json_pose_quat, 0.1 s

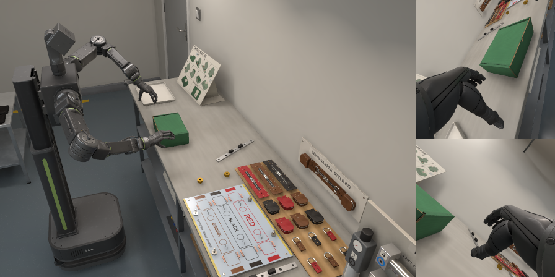R 505 -311 933, 75 13 -65, 64 10 76, 59, tips 13 3 105, 17 74 105, 4 76 105, -11 74 102, -23 74 92. L 489 129 949, 0 0 -100, -82 57 0, 81, tips 12 10 103, 18 -89 104, 4 -89 106, -11 -90 102, -24 -88 86. Base. Camera 188 -1796 1947, 28 78 -55, 94 -33 1
{"right": {"position": [0.505, -0.311, 0.933], "rotation": [0.269, 0.589, 0.691, 0.320], "gripper": 0.059, "thumb": [0.013, 0.003, 0.105], "index": [0.017, 0.074, 0.105], "middle": [0.004, 0.076, 0.105], "ring": [-0.011, 0.074, 0.102], "little": [-0.023, 0.074, 0.092]}, "left": {"position": [0.489, 0.129, 0.949], "rotation": [0.000, -0.466, 0.885, -0.002], "gripper": 0.081, "thumb": [0.012, 0.010, 0.103], "index": [0.018, -0.089, 0.104], "middle": [0.004, -0.089, 0.106], "ring": [-0.011, -0.090, 0.102], "little": [-0.024, -0.088, 0.086]}, "base": [0.000, 0.000, 0.000]}

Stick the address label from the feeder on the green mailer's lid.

{"right": {"position": [0.509, -0.347, 0.921], "rotation": [0.315, 0.551, 0.671, 0.384], "gripper": 0.053, "thumb": [0.013, 0.006, 0.105], "index": [0.017, 0.070, 0.105], "middle": [0.004, 0.071, 0.105], "ring": [-0.011, 0.070, 0.102], "little": [-0.023, 0.072, 0.092]}, "left": {"position": [0.490, 0.129, 0.949], "thumb": [0.012, 0.010, 0.104], "middle": [0.004, -0.089, 0.105]}}
